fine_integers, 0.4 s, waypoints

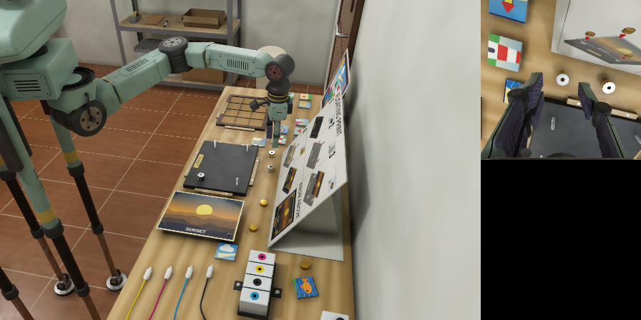R 796 59 77, 0 0 -100, -3 -100 0, 44. Base. Camera 589 -902 757, 8 78 -62, 100 -9 1
79591,5941,7677,-31379,460,6,4394,0,0,0

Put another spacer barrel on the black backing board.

79145,5658,2853,-31378,451,-8,3195,-1,-2,1
